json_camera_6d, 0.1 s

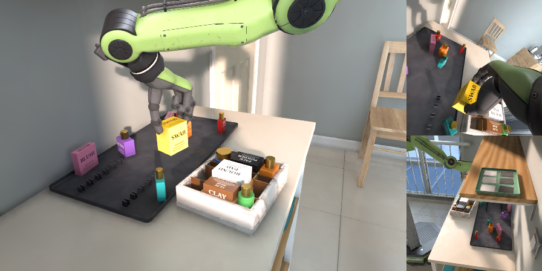R -70 -27 655, 2 90 43, 68 -33 66, 51, tips 16 14 124, 24 79 125, 7 79 125, -10 43 56. Base. Camera 1189, -1 -91 -41
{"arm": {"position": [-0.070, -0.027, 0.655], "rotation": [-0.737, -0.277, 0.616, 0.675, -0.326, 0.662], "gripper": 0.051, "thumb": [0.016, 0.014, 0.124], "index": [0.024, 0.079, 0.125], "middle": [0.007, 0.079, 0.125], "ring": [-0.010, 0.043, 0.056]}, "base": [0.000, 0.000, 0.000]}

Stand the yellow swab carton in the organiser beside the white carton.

{"arm": {"position": [-0.071, -0.027, 0.655], "rotation": [-0.737, -0.277, 0.616, 0.675, -0.327, 0.662], "gripper": 0.036, "thumb": [0.016, 0.025, 0.123], "index": [0.024, 0.073, 0.125], "middle": [0.006, 0.074, 0.124], "ring": [-0.010, 0.043, 0.056]}, "base": [-0.056, -0.002, 0.064]}
